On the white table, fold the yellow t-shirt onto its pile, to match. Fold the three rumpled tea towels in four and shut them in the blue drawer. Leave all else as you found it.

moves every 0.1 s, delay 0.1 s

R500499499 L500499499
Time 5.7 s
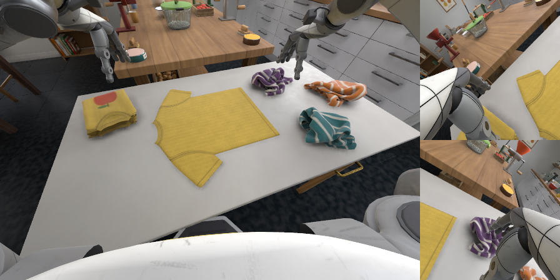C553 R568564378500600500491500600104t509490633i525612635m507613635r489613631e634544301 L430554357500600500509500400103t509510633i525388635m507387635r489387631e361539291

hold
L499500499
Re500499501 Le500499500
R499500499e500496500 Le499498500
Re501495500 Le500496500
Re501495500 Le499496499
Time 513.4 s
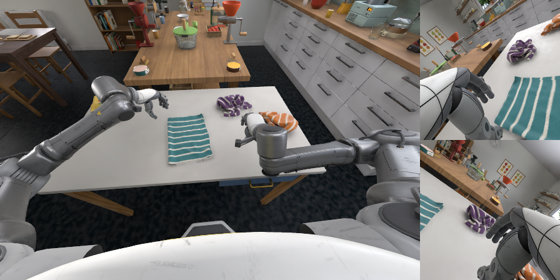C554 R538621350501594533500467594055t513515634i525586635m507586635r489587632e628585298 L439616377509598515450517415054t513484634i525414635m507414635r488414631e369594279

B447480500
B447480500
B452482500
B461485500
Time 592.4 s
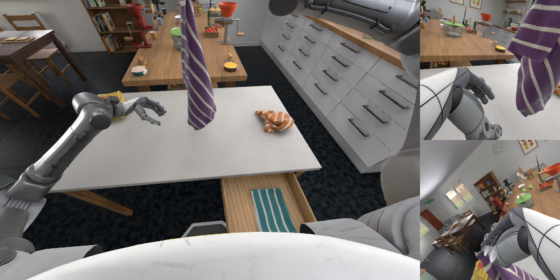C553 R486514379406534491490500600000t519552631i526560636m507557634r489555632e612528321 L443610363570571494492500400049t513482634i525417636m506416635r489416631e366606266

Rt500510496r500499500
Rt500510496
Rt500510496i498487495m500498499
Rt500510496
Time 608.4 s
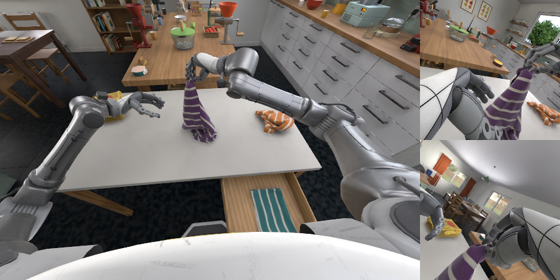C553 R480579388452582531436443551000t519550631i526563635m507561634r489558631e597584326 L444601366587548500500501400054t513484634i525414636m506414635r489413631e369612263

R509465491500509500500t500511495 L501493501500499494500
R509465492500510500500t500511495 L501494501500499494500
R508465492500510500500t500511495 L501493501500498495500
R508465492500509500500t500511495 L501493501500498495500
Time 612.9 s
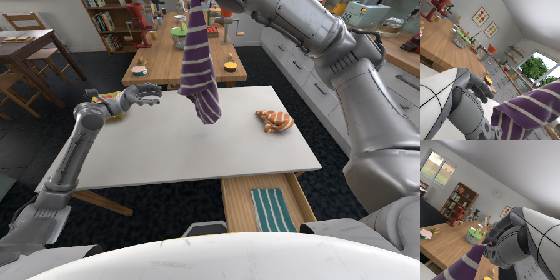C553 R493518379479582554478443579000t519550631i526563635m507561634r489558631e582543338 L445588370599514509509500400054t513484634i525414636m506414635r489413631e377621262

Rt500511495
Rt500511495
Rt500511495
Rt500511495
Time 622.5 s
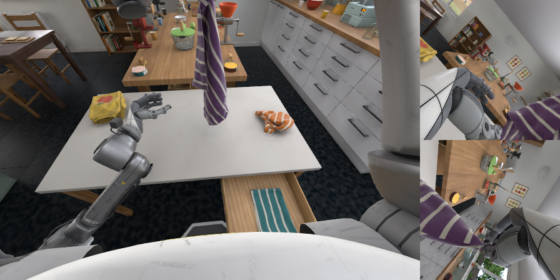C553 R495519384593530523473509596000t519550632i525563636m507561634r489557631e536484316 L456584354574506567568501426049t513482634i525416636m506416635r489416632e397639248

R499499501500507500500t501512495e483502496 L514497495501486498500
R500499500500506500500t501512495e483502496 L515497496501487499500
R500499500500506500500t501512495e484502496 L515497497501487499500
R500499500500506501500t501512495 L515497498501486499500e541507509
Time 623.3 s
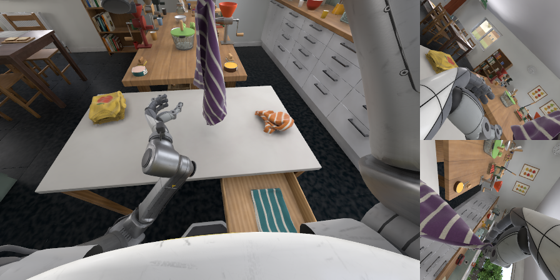C553 R494519385595531506491509599000t519550632i525563636m507561634r489557631e523484312 L466582353541503591591500459049t513482634i525416636m506416635r489416632e429646257

R500499500500505500500t501512495e486505498 L519497501501487500500e519492528
R500499500500505500500t501512495e486506498 L520498501501486500500e524492526
R500499500500504500500t501512495 L521498501500486500500e531493520
R501499500501504500500t501512495 L522497501500487500500e532492519
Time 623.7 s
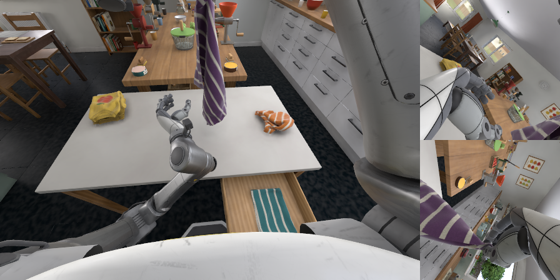C553 R494519385595531498499509600000t519550632i525563636m507561634r489557631e517486310 L472582353521501598598500479049t513482634i525416636m506416635r489416632e440643267

R501499500501505500500t501512495e493514508 L523498501500487500500e527489524
R500499500500505500500t501512495 L523498501500487500500e523486528
R500499501500505500500t501512495e494517509 L522498502500487500500e522483529
R500499500500505500500t501512495e494517510 L523498502500487500500e523481528
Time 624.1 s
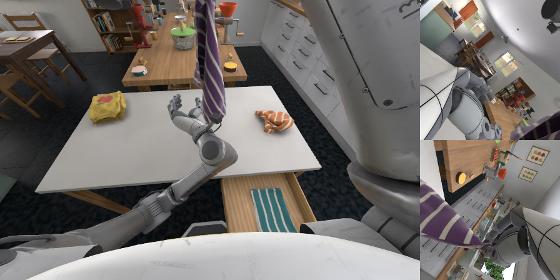C553 R493519386595531493505509599000t519550632i525563636m507561634r489557631e515489312 L480581354503501600600500497049t513482634i525416636m506416635r489416632e448639275

R501499500500505500500t501512495e493516509 L523498502500487500500e522480527
R501499499500504499500t501512495e493516507 L521497501500488500500e523481521
R500500499500503499500t501512495 L516498500500491500500
R500500499500503500500t501512495 L509498500500495500500
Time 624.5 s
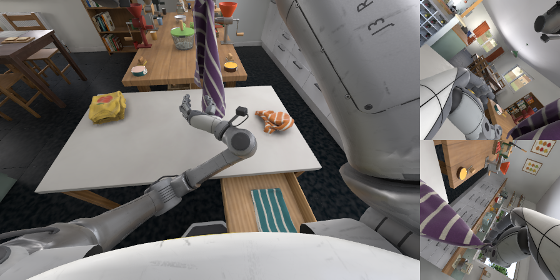C553 R493519386594531485512509599000t519550632i525563636m507561634r489557631e513496315 L489581355482500598598500518049t513482634i525416636m506416635r489416632e461630286

Rt501512495 L504499499
Rt501512495
Rt501512495
Rt501512495 L500499499
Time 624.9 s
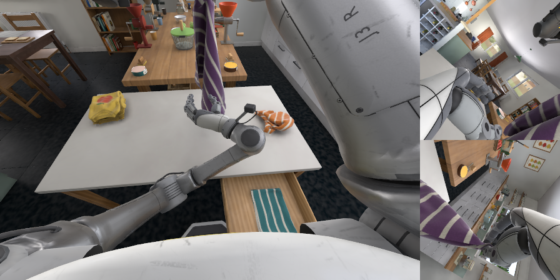C553 R493519386594531483515509598000t519550632i525563636m507561634r489557631e512497316 L490580355479500598598500521049t513482634i525416636m506416635r489416632e462629286

Rt501512495
Rt501512495
Rt501512495
Rt501512495
Rt501512495
Rt501512495 L500499499
Rt501512495
Rt501512495
Rt501512495 L500499499t500498500i500502500m500501500r500502500
Rt501512495 L499500502t501495500i500505500m500505500r500505500
Rt501512495 L498500505i500505500r500505500
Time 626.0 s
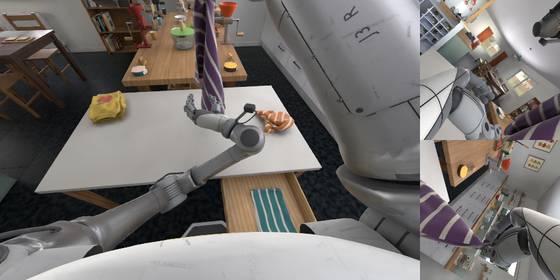C553 R493519386594531483515509599000t519550632i525563636m507561634r489557631e512497316 L490581355479500598598500521046t514480634i525418636m506418635r489418632e462629286

Rt501512495 L497500509t501496500i500505500m500505500r500505500e494496508
Rt501512495 L496500511t500499500i500501500m501500500e492494511
Rt501512495 L495500513t500492499i500505499m500502500r500501500e492494510
Rt501512495 L496500512t500499500i500501500e493495509
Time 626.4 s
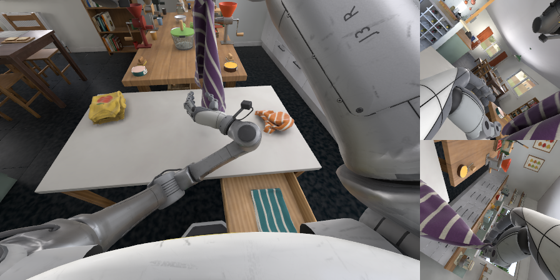C553 R493519386594531483515509599000t519550632i525563636m507561634r489557631e512497316 L488581360479500598598500521037t514476634i525423635m507421635r489423632e459628290

Rt501512495 L496500512500501500500t500496500i500503500e493495510
Rt501512495 L496499512t500502500i500499500e492495510
Rt501512495 L496499513t500501500e493494510
Rt501512495 L497500513e494493509
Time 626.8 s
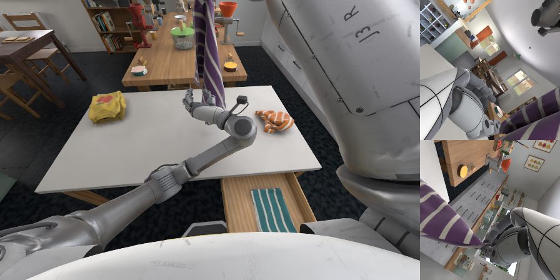C553 R493519386594531483515509599000t519550632i525563636m507561634r489557631e512497316 L487581366480500598598500520034t515474634i525424635m506423635r489423632e456625294

Rt501512495 L497500512e494493509
Rt501512495 L497499512e494493509
Rt501512495 L497499513e494493510
Rt501512495 L497499513e494493510
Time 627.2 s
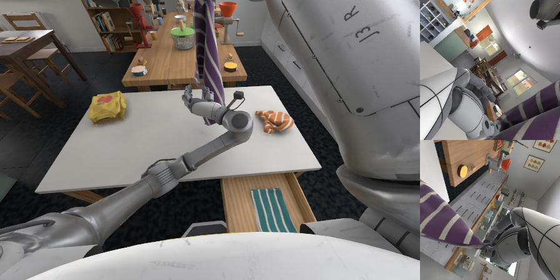C553 R493519386594531483515509599000t519550632i525563636m507561634r489557631e512497316 L485582372480500598598500520035t514475634i525424635m506423635r489423632e454622298

Rt501512495 L497499512e494493509
Rt501512495 L498499512e495492509
Rt501512495 L498499511e495492509
Rt501512495 L498498510e495493508
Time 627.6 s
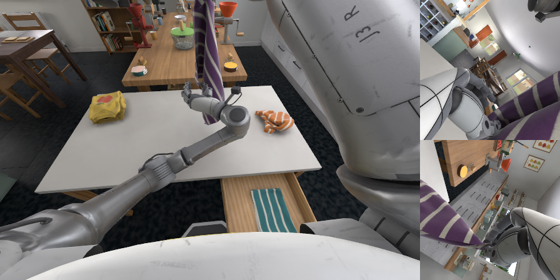C553 R493519386594531483515509599000t519550632i525563636m507561634r489557631e512497315 L484582378480500598598500520035t514475634i525424635m506423635r489423632e452619302

Rt501512495 L498499508e497495505
Rt501512495 L499499505
Rt501512495 L500499502
R501499498t501512495
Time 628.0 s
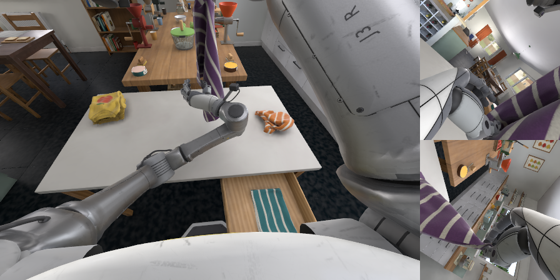C553 R493519386594531483515509599000t519550632i525563636m507561634r489557631e512497315 L483582381480500598598500520035t514475634i525424635m506423635r489423632e451618303

Rt501512495
Rt501512495
Rt501512495
Rt501512495
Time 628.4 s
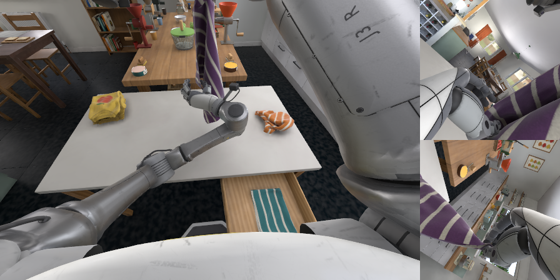C553 R493519386594531483515509599000t519550632i525563636m507561634r489557631e512497315 L483582381480500598598500520035t514475634i525424635m506423635r489423632e451618303

Rt501512495
Rt501512495
Rt501512495
Rt501512495
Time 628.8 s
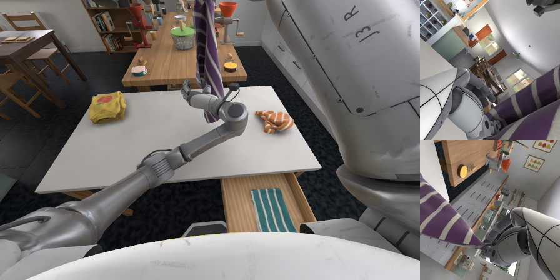C553 R493519386594531483515509599000t519550632i525563636m507561634r489557631e512497315 L483582381480500598598500520035t514475634i525424635m506423635r489423632e451618303

Rt501512495
Rt501512495
Rt501512495
Rt501512495
Rt501512495
Rt501512495
Rt501512495 Lt500498500i500502500m500503500r500503500
Rt501512495 Lt500498500i500501500m500501500r500505500
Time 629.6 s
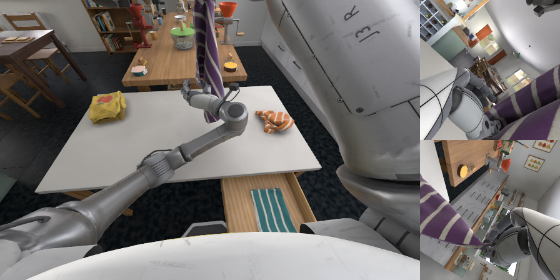C553 R493519386594531483515509599000t519550632i525563636m507561634r489557631e512497315 L483582381480500598598500520035t514475634i525424635m506423635r489423632e451618303

Rt501512495 Lt500492499i499504500m500502500r500505500
Rt501512495 Lt500499500i500501500m500501500r500501500
Rt501512495 Lt500498500i500501500r500501500
Rt501512495 Lt500491498i500505499m500504499r500503500
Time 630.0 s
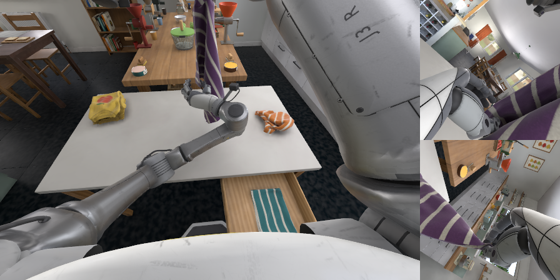C553 R493519386594531483515509599000t519550632i525563636m507561634r489557631e512497315 L483582381480500598598500520028t515471633i525426635m506426635r489427632e451618303

Rt501512495 Lt500500501i500502500m500502500r500503500
Rt501512495 Li500499500m500499500r500503500
Rt501512495 Lt499498500i500501500m500501500r500503500
Rt501512495 Lt500501500i500500501m500501500r500499500
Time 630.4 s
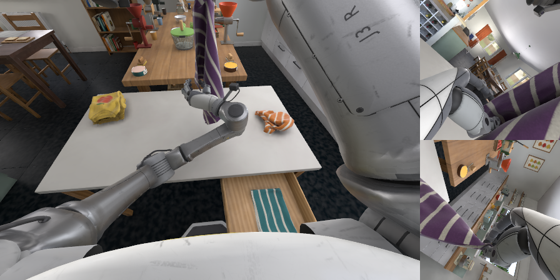C553 R493519386594531483515509599000t519550632i525563636m507561634r489557631e512497315 L483582381480500598598500520025t515469634i525428635m506427635r489431632e451618303

Rt501512495 Lt500499499i500499500m501500500r500499500
Rt501512495 Lt500493498i500503499m500501499r500501500
Rt501512495 Lt500501501i500501500m500500501
Rt501512495 Lt500499501i500503500m500504500r500503500
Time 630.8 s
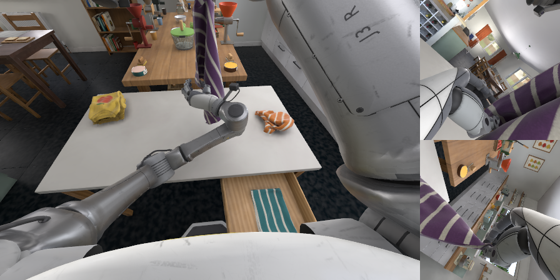C553 R493519386594531483515509599000t519550632i525563636m507561634r489557631e512497315 L483582381480500598598500520019t516464633i525430635m507428634r489431632e451618303

Rt501512495 Li500502501m500503501
Rt501512495 Lt500498500i500504500m500505500
Rt501512495 Lt500496499i500501500m500501500r500502500
Rt501512495 Lt501488497i500505498m500503499r500503500
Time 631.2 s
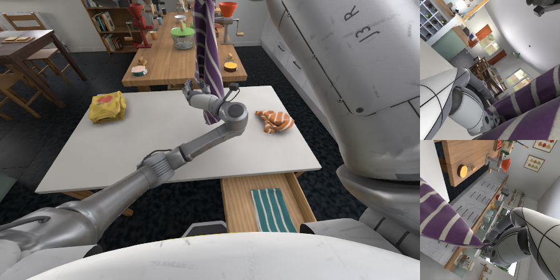C553 R493519386594531483515509599000t519550632i525563636m507561634r489557631e512497315 L483582381480500598598500520015t516465634i525433635m507433635r489434632e451618303

Rt501512495 Lt500499500i500502500m500503500r500503500
Rt501512495 Lt500500501i500503500m500504500
Rt501512495 Li500501501m500503501
Rt501512495 Li500499500m500501500r500502500
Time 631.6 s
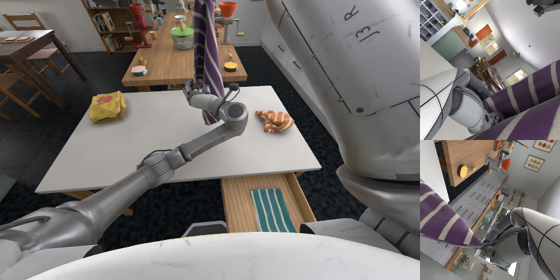C553 R493519386594531483515509599000t519550632i525563636m507561634r489557631e512497315 L483582381480500598598500520009t517462634i525436635m507436635r489436632e451618303

Rt501512495 Lt501492498i500504499m500502499r500504500
Rt501512495 Lt500499500i500502500m500501500r500500499
Rt501512495 Lt500497499m500502500r500502500
Rt501512495 Lt499503501i500498501m500500501r500502500
